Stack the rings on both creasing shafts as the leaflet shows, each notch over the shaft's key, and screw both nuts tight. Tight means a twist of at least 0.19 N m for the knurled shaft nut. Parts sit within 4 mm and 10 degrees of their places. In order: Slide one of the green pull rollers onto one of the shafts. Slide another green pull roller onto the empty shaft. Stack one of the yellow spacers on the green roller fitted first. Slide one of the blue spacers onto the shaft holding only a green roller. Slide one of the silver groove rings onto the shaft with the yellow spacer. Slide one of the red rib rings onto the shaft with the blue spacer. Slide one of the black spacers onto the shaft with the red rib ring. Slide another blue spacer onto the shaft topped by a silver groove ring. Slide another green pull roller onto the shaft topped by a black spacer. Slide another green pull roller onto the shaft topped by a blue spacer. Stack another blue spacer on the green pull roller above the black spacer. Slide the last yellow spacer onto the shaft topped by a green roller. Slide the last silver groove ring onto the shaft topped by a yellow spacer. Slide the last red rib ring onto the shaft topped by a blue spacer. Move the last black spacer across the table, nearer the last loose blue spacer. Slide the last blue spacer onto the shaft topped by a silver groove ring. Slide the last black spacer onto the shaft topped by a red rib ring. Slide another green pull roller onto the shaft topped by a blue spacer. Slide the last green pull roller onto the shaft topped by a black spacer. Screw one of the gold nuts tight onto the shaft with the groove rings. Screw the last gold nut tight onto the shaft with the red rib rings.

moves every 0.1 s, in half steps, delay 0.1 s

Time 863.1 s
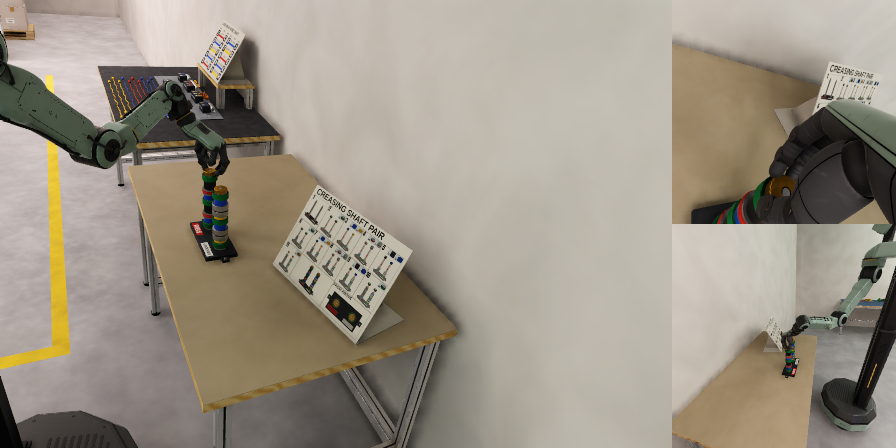C531 R420676618501600502597499475026t525533649i531573649m509583651r487551567e366629538

R500502482498504502500
hold
Rt498520494i499494498m499487496
R498500482t499508498i499498499m500495498
Rt500499500i500501500m500501500
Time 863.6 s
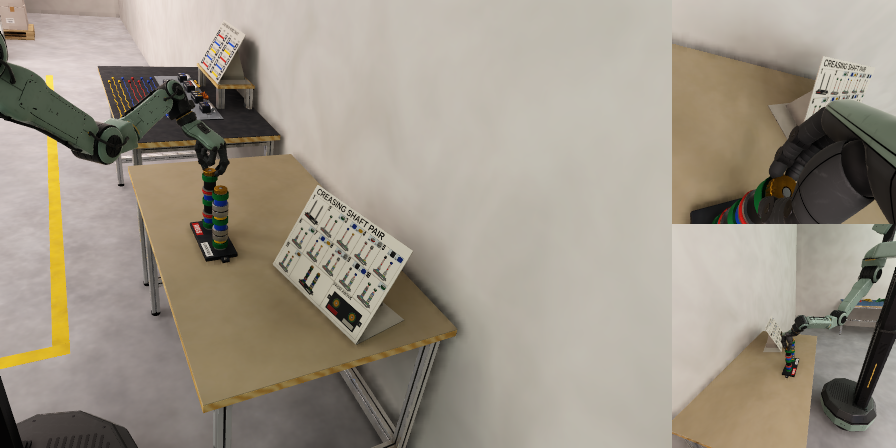C531 R419676618501600502596499473026t525533649i531573649m509584651r487551567e366629538

R500500484
Rt498500500i499499500m500502500
Ri499499499
Rt498501499i499500499m500503500
Rt496497499i499507500m500506500r500499503
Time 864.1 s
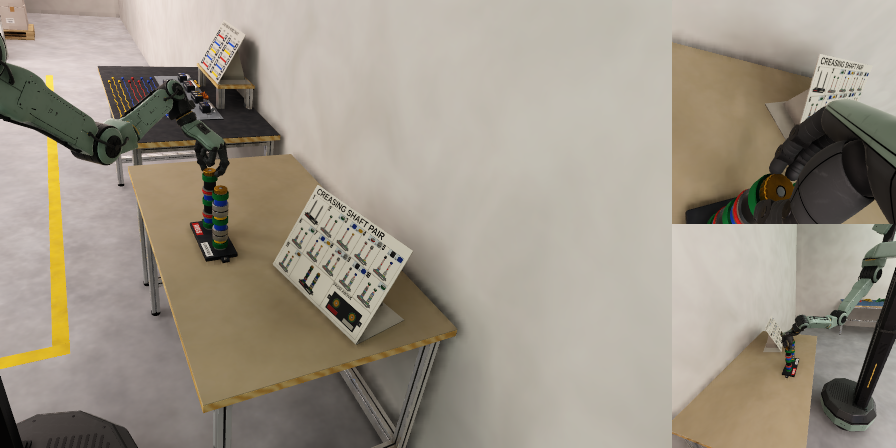C531 R420676616501600501596500472034t527528649i531577649m509585651r487551567e366629538

Rt493493499i499513500m500508499r500499506
Rt492494499i499514500m499505499r500499506
R500490500t494497500i500505501m499501500r500499507
R500474502t499498500i500503500m500502500r500499506
R496456502t501495500i500504500m500505500r500499505
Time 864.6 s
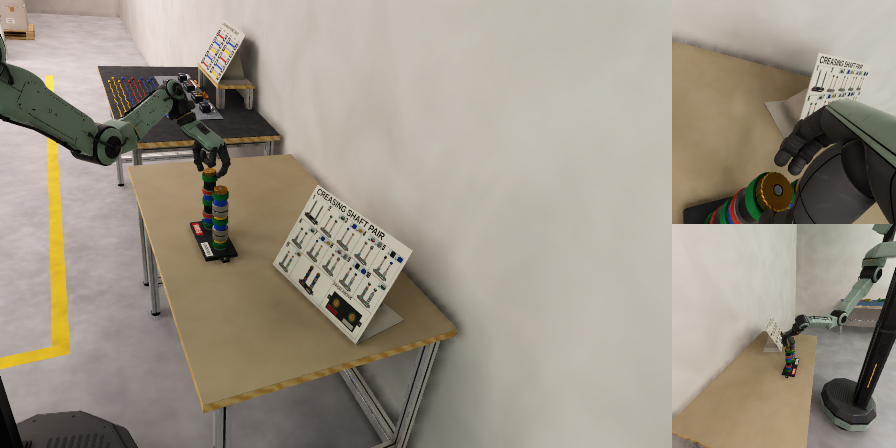C531 R420674616500600501596500472051t518521648i530591650m508593650r487550576e366629538

R492442501t502492500i500508500m500509500
R481438504t501490500i500510500m500510500
R471446507t500492500i500508500
R469462509m500503500
R477476508m500499500
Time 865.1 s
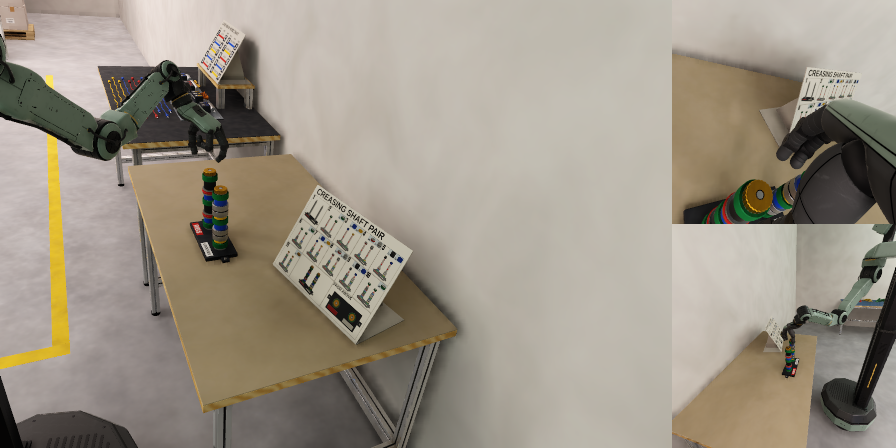C531 R415660617500600501596500472074t519510648i530602650m508604650r487549579e364626541

R487486505m500499500
hold
hold
hold
hold
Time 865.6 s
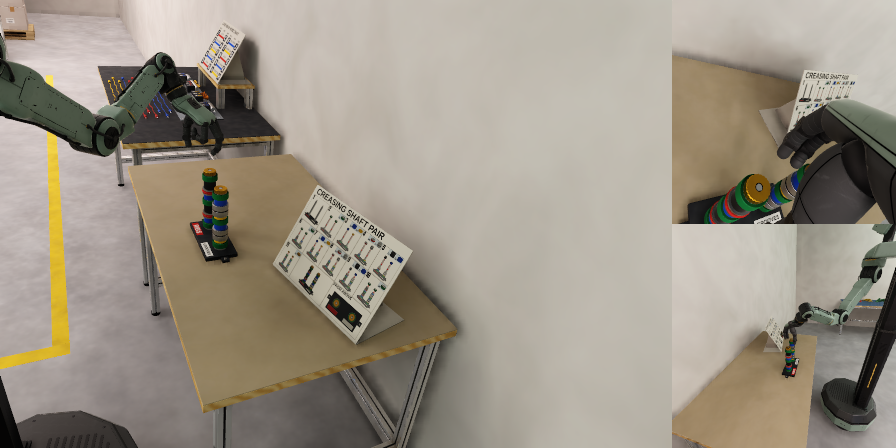C531 R412657618500600501596500472075t519509648i530603650m508603650r487549579e363626542

hold
hold
hold
hold
hold
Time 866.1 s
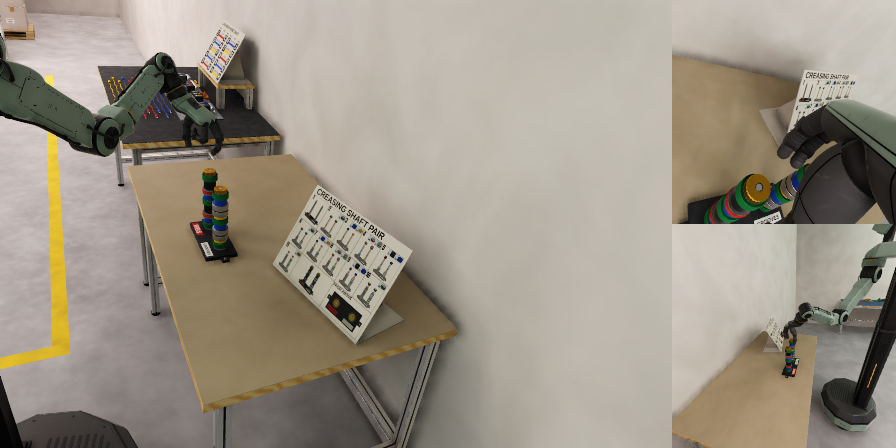C531 R412657618500600501596500472075t519509648i530603650m508603650r487549579e363626542

hold
hold
hold
hold
hold
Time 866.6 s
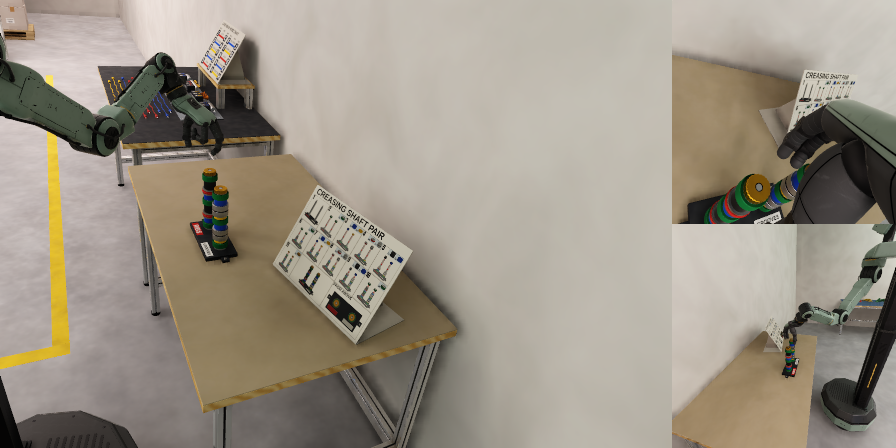C531 R412657618500600501596500472075t519509648i530603650m508603650r487549579e363626542

done
